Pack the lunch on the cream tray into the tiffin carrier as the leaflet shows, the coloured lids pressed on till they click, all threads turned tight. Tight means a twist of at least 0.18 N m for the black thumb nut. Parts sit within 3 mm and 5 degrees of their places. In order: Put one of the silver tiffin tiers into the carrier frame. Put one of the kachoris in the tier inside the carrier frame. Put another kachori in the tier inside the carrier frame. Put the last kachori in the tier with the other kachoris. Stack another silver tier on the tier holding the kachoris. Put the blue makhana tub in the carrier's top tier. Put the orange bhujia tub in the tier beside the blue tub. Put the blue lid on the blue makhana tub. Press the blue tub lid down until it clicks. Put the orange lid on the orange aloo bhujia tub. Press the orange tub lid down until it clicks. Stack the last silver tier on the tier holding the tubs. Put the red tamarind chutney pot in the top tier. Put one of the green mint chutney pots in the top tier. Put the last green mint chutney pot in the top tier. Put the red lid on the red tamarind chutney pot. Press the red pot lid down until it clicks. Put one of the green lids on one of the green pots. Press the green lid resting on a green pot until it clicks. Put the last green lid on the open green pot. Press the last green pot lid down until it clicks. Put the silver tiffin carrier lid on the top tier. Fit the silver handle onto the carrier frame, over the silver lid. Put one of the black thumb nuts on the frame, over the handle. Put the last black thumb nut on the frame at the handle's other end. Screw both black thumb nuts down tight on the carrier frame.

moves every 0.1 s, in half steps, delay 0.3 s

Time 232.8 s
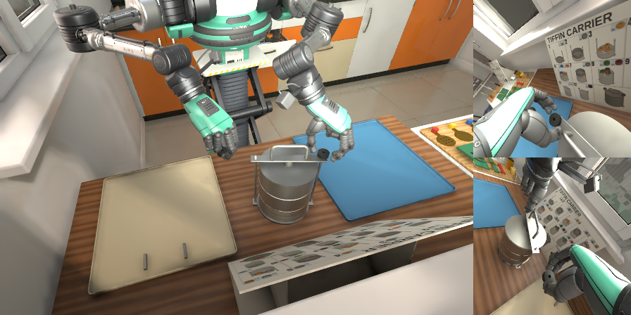C544 R492597358500600499574499433021t515528624i524563626m506563625r490542558l479541553e404547418 L546604358499600501411499545033t515477624i524429625m506429625r490460566l479461560e559560448

R526512500499494498500
R510510500
hold
hold
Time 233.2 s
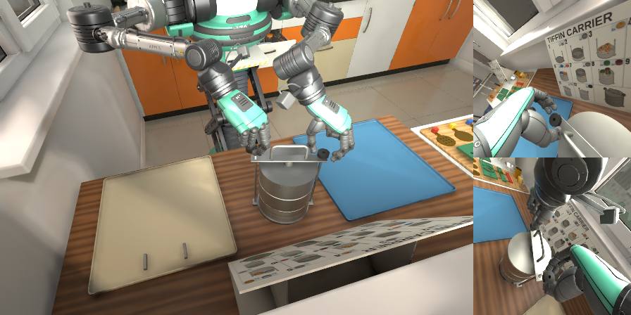C544 R506597358500600499578499438021t515527625i523563626m506563625r490542558l479541553e413547414 L546604358499600501411498545033t515477624i524429625m506429625r490460566l479461560e559560448

hold
hold
R501510502
R503520500
R503522500
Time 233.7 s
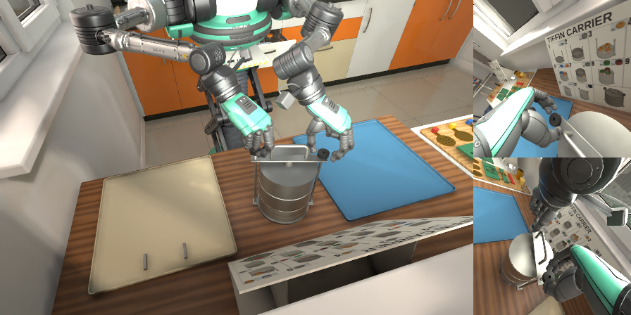C544 R507598358500600499579499438021t515527625i523563626m506563625r490542558l479541553e413547414 L546604358499600501411499545033t515477624i524429625m506429625r490460566l479461560e559560448

R502516499
R500514500t501508498m500498500
hold
L502502499
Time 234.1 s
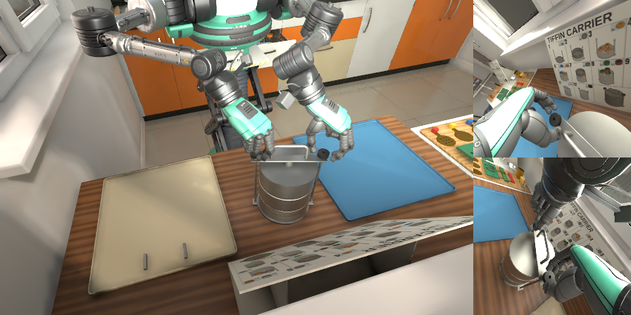C544 R507601358501600499579499438021t514527625i523562626m506563625r490542558l479541553e413548413 L546603358499600500411499545033t515477624i524429625m506429625r490460566l479461560e559560448

hold
hold
R501504504
R501492502m500496498
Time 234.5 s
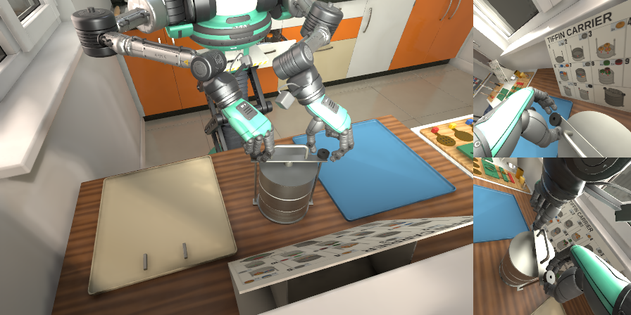C544 R507602358501600499579499438021t513527624i523563626m506564626r490542558l479541553e414548413 L546604358499600501411499545033t515477624i524429625m506429625r490460566l479461560e559560448

R501498502
R501504502
hold
hold
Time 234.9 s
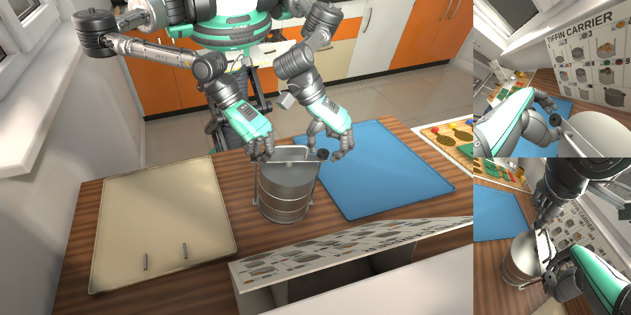C544 R507602358500600499579499438021t514527624i523563626m506563626r490542558l479541553e414549413 L546604358499600501411498545033t515477624i524429625m506429625r490460566l479461560e559560448

hold
R499502498502502499500 L498500501502504499500t500498500i500503500m500503500
R497500500502504499500 L498500501t500496500i500505500m500505500
R497500500 Lm500505500
Rt502509498i500496498m500497499 L500500500500502500500t500496500i500505500m500505500
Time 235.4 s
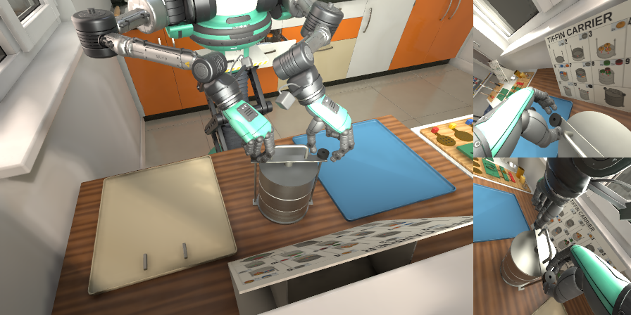C544 R507603358501600499579499438021t514527624i523563626m506563625r490542558l479541553e413549413 L546604358499600501411499545033t515477624i524429625m506429625r490460566l479461560e560560448

Lt500501500i500505500m500505500
Li500505500m500505500
Li500505500m500503500
L500500500500506500500t500497500i500501500m500502499l500500499e511494501
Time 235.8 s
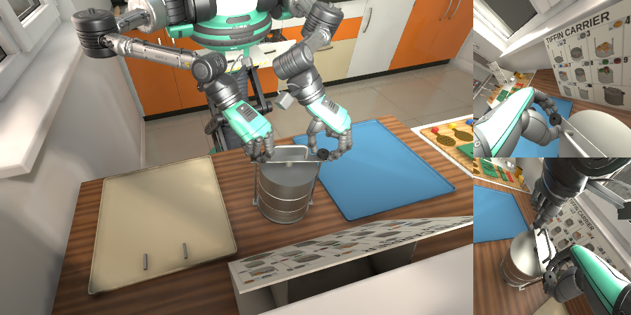C544 R507603358501600500578499437021t514527624i524563626m506563625r490542558l479541553e413549413 L546604358499600501412499547024t515474624i524435625m506435625r490460566l479461560e560561448

L498500501500544500500t500492499i499503499m500503498r500500497l500500498
L498500501500586500500l500500497
L501500502500608500500t500492498i499505498m500505498r500500497
L501498502500612500500t500493499r500500497l501500497e588514542
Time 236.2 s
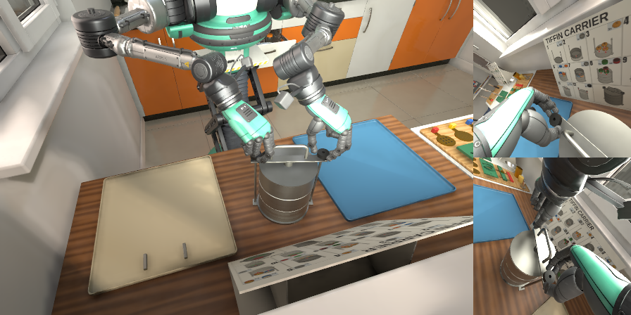C544 R507603358501600500578499437021t515528624i524563625m506563625r490542558l479541553e413549413 L546604358500600501414499552022t515475624i524438626m506437626r490460566l479461560e565560449

L501498502500612500500r500500497
R499500498500506500500 L501498502500612500500t499494499r500500497l501499498
R500500500500536500500 L501496502498604501500r500500497l500499498
R500500500501570502500 L503496500500596503500
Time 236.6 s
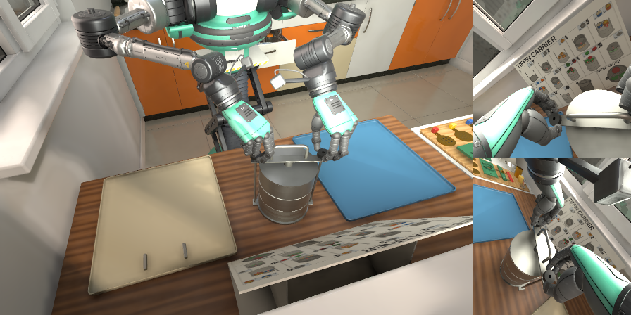C544 R507603358501600500578499437020t515528624i524563625m506563625r490542558l479541553e413549414 L546604358501600501474499597021t516473624i524437625m506437625r490460562l479461556e583564457

R500500500498588501500 L503496500500590503500
R500500500498590501500 L503496500500588503500t498494499r499499499l500499499e461484475
R500498500500590500500 L503496500500582503500
R499500498500596500500 L502494499498554501500
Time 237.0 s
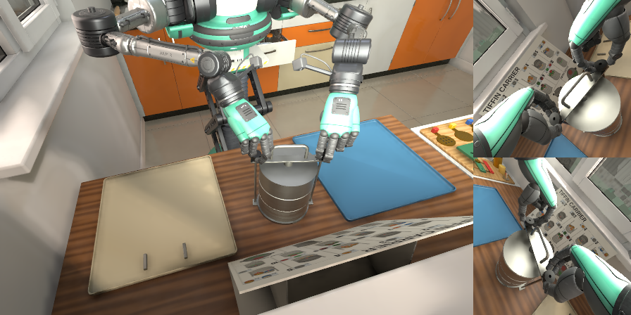C544 R507603358500600500553500415020t515528624i524564625m506563625r490542558l479541553e416547412 L546603359501600500546499589021t516473624i524437625m506437625r491460559l479460554e583566458

R499500498500606500500e590496481 L502496499498524501500t497494498r500499499l500499499
R500498500500612500500
R502498499501614502500
R500500500501614502500e608510500
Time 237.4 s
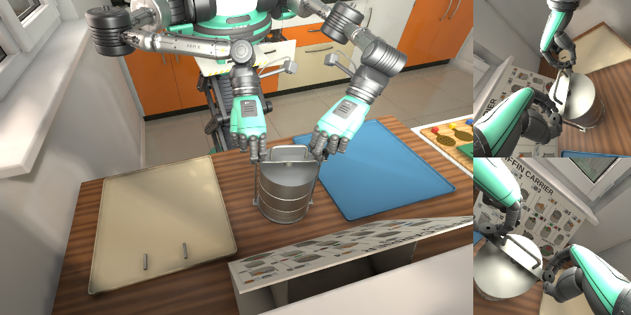C544 R507603358500600500487500401020t515527624i524563625m506563625r490542558l479541553e431547408 L546603358500600499581501558021t516473625i524437625m506437625r490459558l479459553e574562453

R498500501501608502500t503508498i499495499m500498499e607492508
R500498503500572500500 L501494502
hold
R498500501500504500500
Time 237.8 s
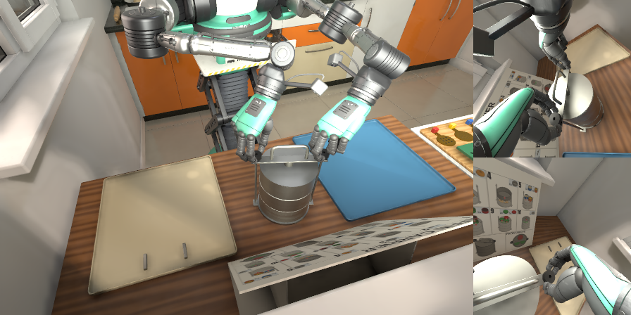C544 R507603358500600501419501442020t514527624i524563625m506562625r490542558l479541553e453547408 L546604358499600499582501557021t516473624i524437625m506437625r490458558l478458552e574562453

hold
hold
R498498501500498500500t502507499i499496499m500499500e502488499 L500496500500496500500t498495499i500503499m500504499r500499500
R498498501500496500500t501503500i500499500e496484501 Lt499498500i500501500m500501500
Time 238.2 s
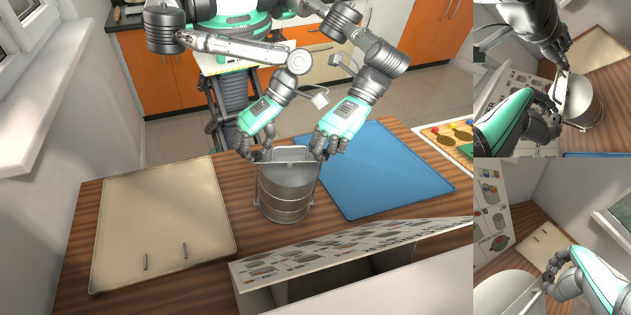C544 R507603358501600501408501461021t515527624i524563625m506562625r490542558l479541553e457547409 L546603358499600499582501557021t515473624i524438625m506437625r490458558l478458552e574561453

R500498500t500499500i500501500m500501500e501486502 L500496503500498500500t500501500i500499500m500499500r500501500
R503498500500492500500t500499500i500501500e498488501 L503496503t500501500i500499500r500501500
R503498500500454500500t500498500i500502500m500502500e463480496 Lt500502500i500498500m500498500
R502498499500412500500t500498500i500502500m500503500 Lt500503500i500498500
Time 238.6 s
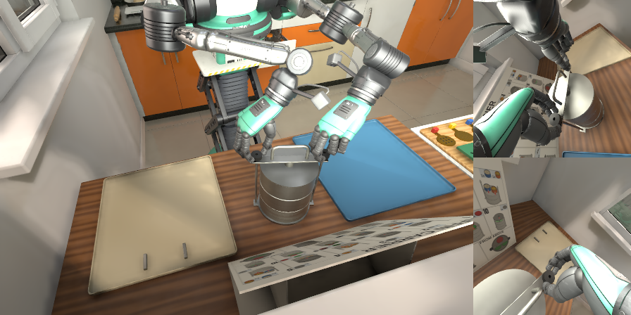C544 R507603358500600501409501460022t516526625i524563626m506563625r490542558l479541553e456545409 L547603358499600499581501559022t515474624i524437626m506436626r490458558l478458552e575562453

R500500500500390500500t500495500i500506500m500507500r500500501l500500501 Lt500505500i499494500m500494499r500500501l500500501
R501500502500386500500t500497500m500507500r500500502l500498502 Lt500503500i499493500m500494499r500500502
R501500502500386500500m500505500l501498503 Lt500501500i500495500r500501506l501503503
R501498502499388498500r500497504l501498503 L501500502500492500500m500498500l500501503
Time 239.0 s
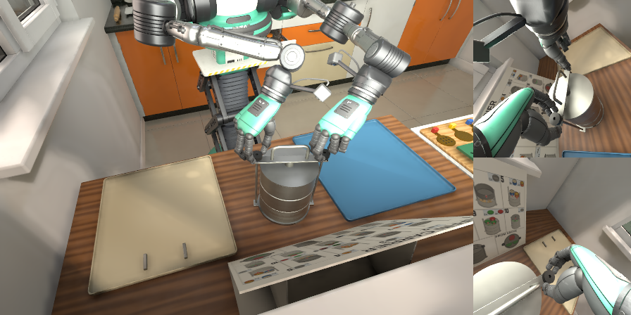C544 R507603358500600501433500425026t515524625i524566626m506565625r490542558l479541553e443541408 L547603358499600499581501559027t515476624i524434626m506434626r490459558l478458552e575562453

R501498502499394498500r500497504l501499503e408506521 L500500500502460499500
R500498500500402497500r500498504l500500502 L500502500500428500500r500500502l500500502
R500498500500406497500l500500502 L500502503500414500500r500500502
R500500500500410497500 L500502503498412501500r500500502l500500502
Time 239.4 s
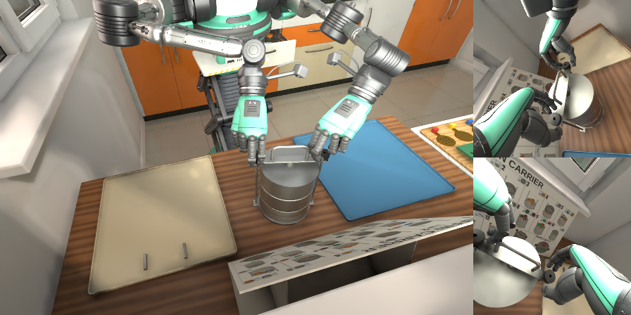C544 R507603358499600500509500400034t515522625i524571626m506571625r490540561l479539556e423542411 L547603358500600500577501563035t515478624i524429626m506428625r490460563l478460555e579563455

R499500498500418497500r500501501l500500502e479512506 L497498500498410501500l500500502
R500498497500448497500r500501501 L499500498500402500500r500500501
Rr500501501 L500500497500392500500
L499498498500388500500l501500501
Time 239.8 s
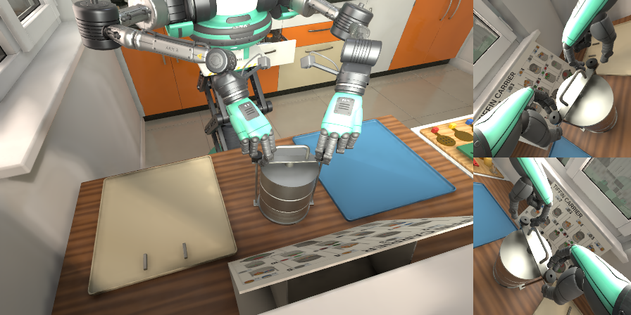C544 R508603358500600499570500428035t515522625i524571626m506571625r490539564l479539558e415545413 L547604359500600500527500596034t515478624i524429626m506428625r490460565l478460557e586564460

L499498498500386500500e419482458
L499500498502386499500l501501501
L498500501502394499500e385468460
L498500504502432499500
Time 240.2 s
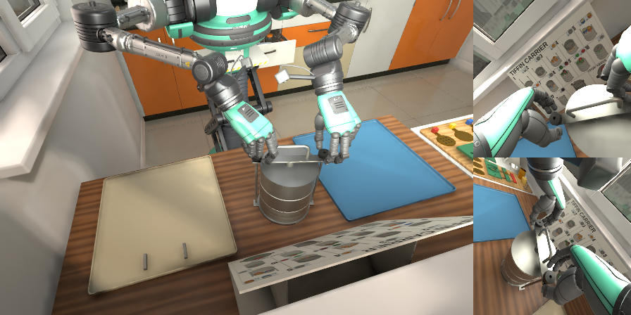C544 R508603358501600499580499440035t515522625i524571626m506571625r490540565l479539559e415545413 L547604358499600501452499588034t515478624i524429626m506428625r490460566l479460559e576562453

L500496503500472500500
hold
hold
R500498500500502500500t500503500i500496500m500497500 L501500502501502502500t500497500i500504500m500503500
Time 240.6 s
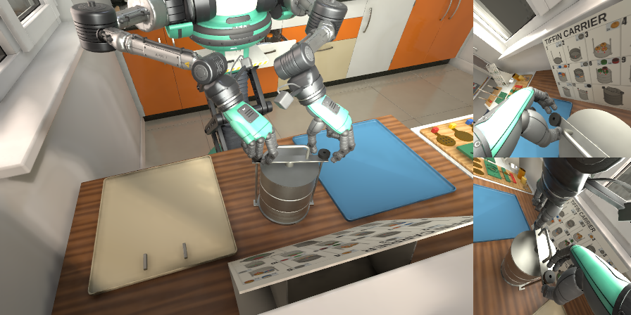C544 R507603358501600500580499439035t515522625i524571626m506571625r490540566l479539559e415545413 L547604358500600501411499545034t515478624i524429626m506428625r490460566l479461560e560558448

R499498498500504500500t500506500i500494500m500495500 L500500500501504502500t500495500i500506500m500505500e508492501
Ri500494500m500495500 Lt500495500i500506500m500505500e506490501
Rt500505500i500494500m500495500 L500498500500502500500t500495500i500506500m500505500
Rt499500500i500494500m500495500 Lt500496500i500506500m500505500
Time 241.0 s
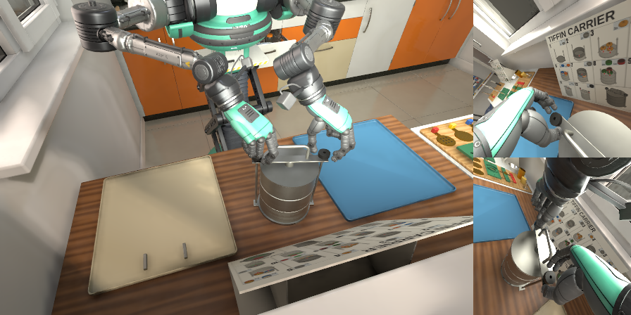C544 R508603358501600500579499439032t515523625i524569626m506570625r490540566l479539559e415545413 L547604359499600501411498545032t515477624i524430626m506430625r490460566l479461560e561557448

Rt500499500i500494500m500495500 Lt500501500i500506500m500505500
R500500500i499498500m500495500 Lt500501500i499501499m500505500
Rt500505499i499497499m500499499 L500500500500508500500t500498500i499503499m500501500
Rt501511498i499496499m500499499r500500498l500501498 L498500501500546500500t501492498i499505498m500501499r500500499l500500499
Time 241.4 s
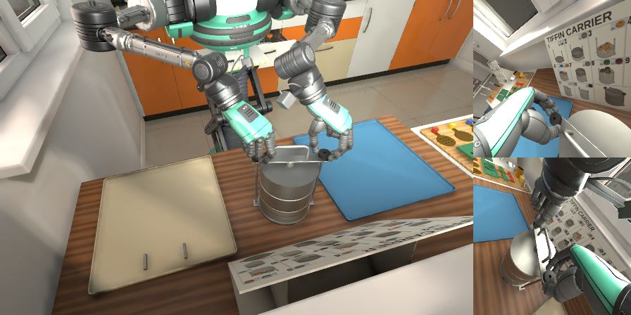C544 R508603358501600499578499438023t515525625i524563626m506564626r490540566l479539559e415545413 L547604358499600501411498546022t515473625i524436626m506436625r490460566l479461560e561556448

Rt501512498r500500497l501500497 L498500501500586500500t501490498r500500497l500500498
Rt500510498i499495498m500497499 L500500503500608500500t501492498l500500497e605510541
Ri499494498r500500497l501501498 L500498503500612500500i499506499m500502499r500500497
Rt500508498r500500497l500500498 L498498501500612500500i499507499m500503499r500500497l500500497
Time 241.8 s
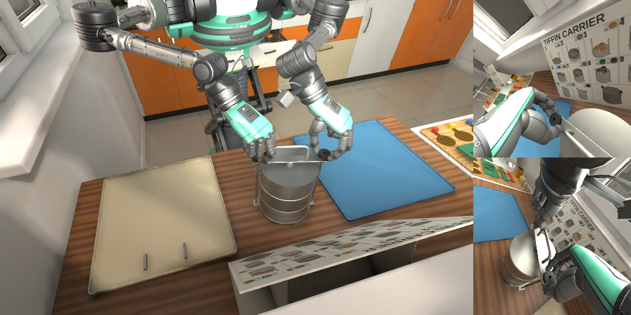C544 R508603358501600500579499438021t515526625i524562626m506563625r490540565l479539558e415545413 L547604358499600502423498564021t515473625i524437626m506437625r490460566l479461559e572558451

R500500500500506500500l500500498 L498498501498610501500t499493498i499508498r500500497
R498500501500536500500r499500497l500500498e506496498 L498498501498602501500r500500497l501499498
R498498501500566500500 L500498500498592501500r500499498l501499498
R498498501500584500500 L500496500500588503500t500492498r500499498
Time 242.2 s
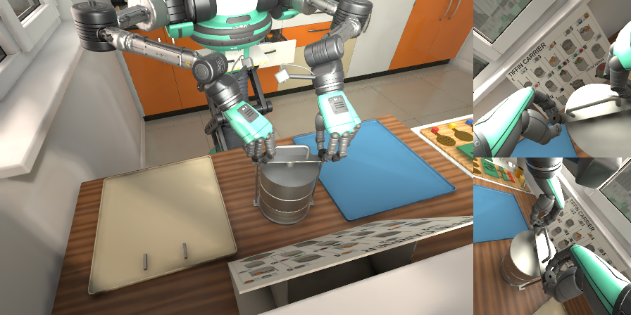C544 R508603358501600500578499438021t515527625i524562626m506563625r491540561l479539555e415545413 L547604358501600501493499600020t516472624i524436626m506437625r490460562l479461556e586560459

R497500500500590500500t503508498m500496498r500501499l500501499 L501496502500588503500
R497500500501592502500 L501496502501586502500r499499498l500499499e438482462
R498498501501600502500 L500496500498558501500
R498498501500608503500r500501499l500501499e596492481 L500496500498524501500
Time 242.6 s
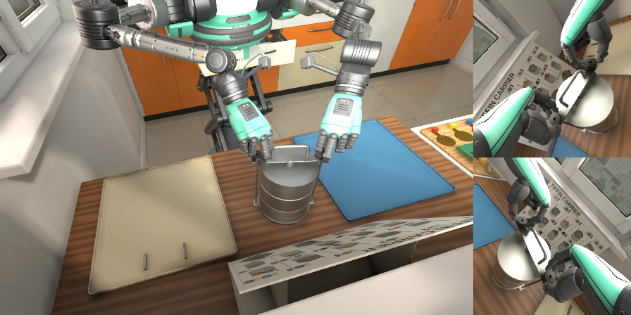C544 R508603358501600500541499409021t514527624i524562626m506564626r490540559l479540554e420543412 L547604358500600500557500582020t515472624i525437626m506437625r491459559l479460553e582563457

R498498501498612501500
R498498501500614500500
R498498501500614500500e610516498
R498498501501608502500e604510508
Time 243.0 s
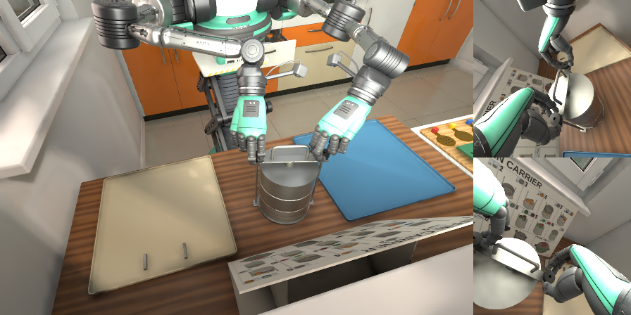C544 R507603358500600500469500405021t515527624i524562626m506563625r490541558l478541553e437542408 L547604358499600499581501558020t515472624i525437626m506437625r490459558l479459553e576560453

R500498503501570502500
R500498503500528500500
hold
R498498501500500500500t502508499i499496499m500497500r500501500
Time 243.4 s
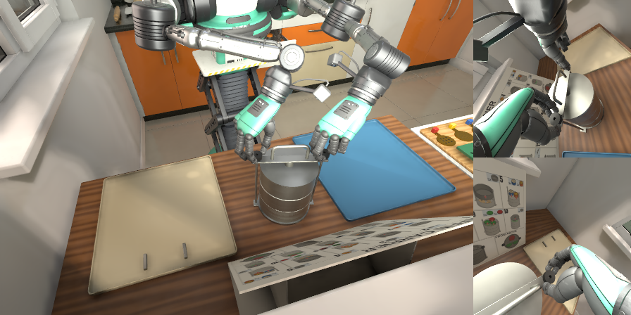C544 R507603358500600501411501455021t515527624i524561626m506563625r490542558l478541552e456545409 L547604358499600499581501559020t515472624i525437626m506437625r490459558l479459553e576560453

R498498501t502507499m500498500l501499501
Rt501505499i499497499r500500501 Lt501494499i499506499r500499499
R498498501500498500500t501502499i500499499m500499499l500500501 L500496503500498500500t500498500i499502500m500501500r500499500
R498498501500496500500t500500499i500501500m500500499r500499500l500501499 L500496503500496500500t500501500i500499500m500499500r500501500
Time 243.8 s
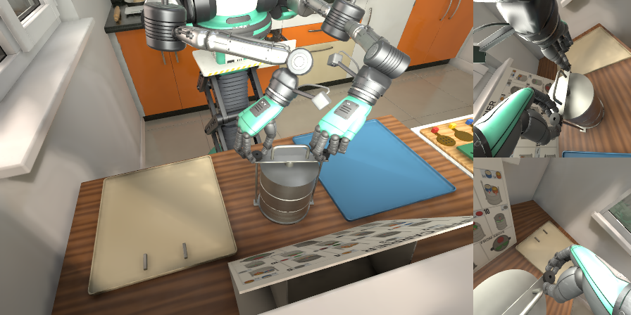C544 R507603358501600501408501460021t515526625i524561626m507563625r490542558l478541552e457545409 L547604358499600499581501559020t515472624i525437626m506437625r490459558l479459553e576560453

Rt500499500m500502500r500500499 Lt500501500r500501500
R500498503500494500500t500499500i500502500m500502500l500500499 Lt500502500i500498500m500498500
R500498503500458500500t500498500i500503500m500503500 L500498503t500502500i500498500m500497500
R500498500500416500500t500496500i500506500m500505500r500500501l500500501e424472495 L500500503t500505500i500494500m500494500r500500501l500500501
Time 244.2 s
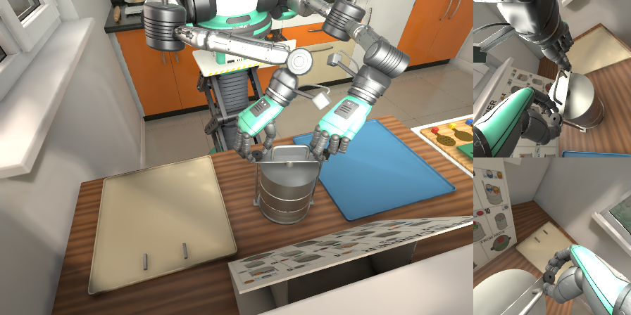C544 R507603358500600501409501459023t515525624i524562626m507563625r490541558l478541553e457545409 L547603358499600499580501560023t514473625i525436626m506436626r490459558l479459553e577560454

R500498500500392500500i499509500m500506500r500500503l500500503 Li499493499m500494500r500500502l500501502
R500498503499388498500t501499500i499506500r500499504 Lt501502500i499495499r500499504
R500500503499388498500l501498505e397492509 Li499498499r500500504l501502503
R501500502499388498500 L500500500500496500500r500500504l501502503
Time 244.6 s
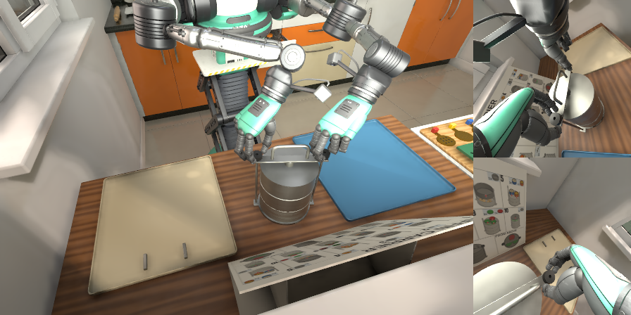C544 R507603358500600501433500426030t514522624i524567626m507568625r490542558l478541553e444541408 L547603359499600499580501560030t514477624i525432626m506432626r490459558l478459553e577560454

R503500500500394500500t500501500r500500502 L502500499502466499500r500500503
R500500500500400500500l500500502 L503500500502430499500r500500502l500500502
R500498500500406497500r500500502e444510517 L501500502500412500500r500500502e558492533
R500498500500410497500r500500502 L498500501498412501500l500500501
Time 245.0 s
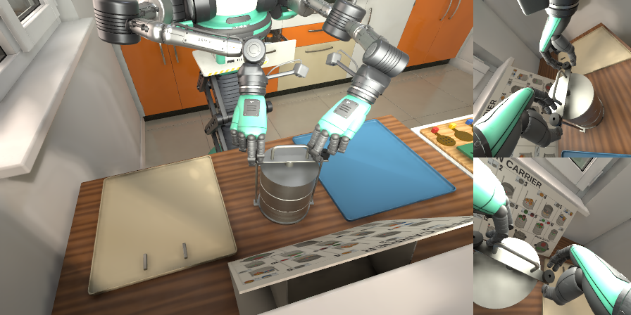C544 R507603358499600500508500400035t515522624i524571626m507571625r490541562l479539558e424541411 L547603359499600500578501563034t515478624i524428625m506429626r490459563l479461557e579561455

R500496497500416497500r500500502 L497498500498412501500l500500501e512488506
R500498497500446497500r500500502 L497500500500404500500r500501501l500500501
R499500496500480497500 L499500498500394500500
R502500499500496497500 L500498497500388500500
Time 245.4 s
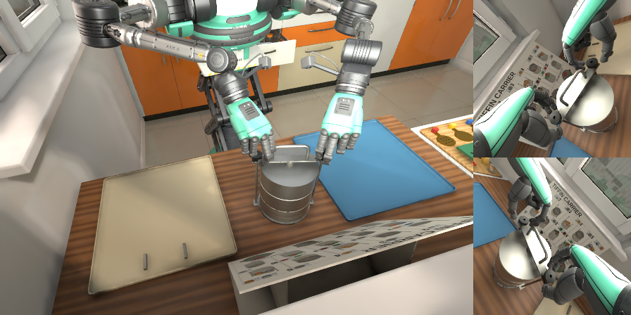C544 R508603358499600499569500427034t515522624i524571626m507571625r490541564l478540559e415544413 L547604359500600500528500596034t515478624i524428625m506429626r490459565l479461558e588559460

L500498500500386500500
L500498500501386502500e399486456
L498500501501392502500
L497498503502428499500
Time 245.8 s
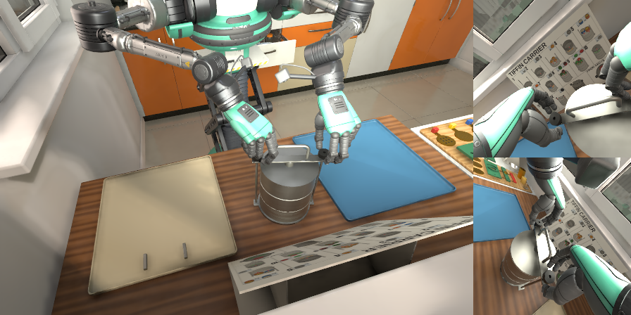C544 R508603358501600499580499440034t515522624i524571626m507571625r490541566l478540559e414545413 L547604358499600501454499589034t515478624i524428625m506429626r490460566l478461559e577557454

L498500504502470499500
hold
R501498502 L503500503
hold
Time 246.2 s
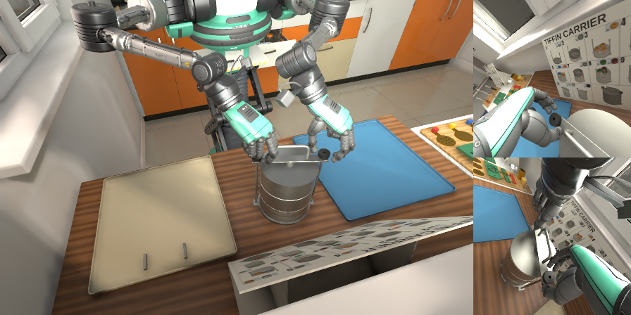C544 R508603358501600499580498440034t515522624i524571626m507571625r490541566l478540559e414545413 L547604358499600501411499545034t515478624i524428625m506429626r490460566l478461559e561556448

hold
R497500500
L497502500
R498500501
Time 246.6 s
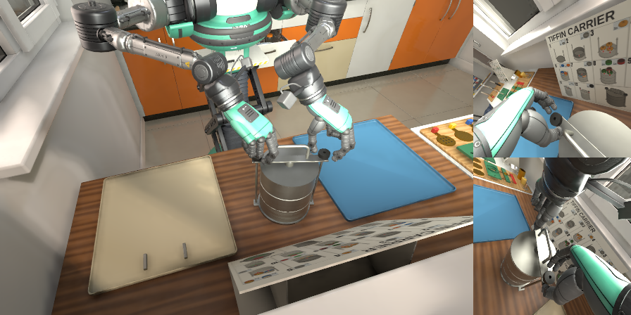C544 R508603358501600499580499440034t515522624i524571626m507571625r490541566l478540559e414545413 L547604359499600501410499545034t515478624i524428625m506429626r490460566l478461559e561556448

L500500500
hold
hold
R501498502501502502500t500505500i500494499m500495500 L500498500500502500500t500495500i500505500m500506499
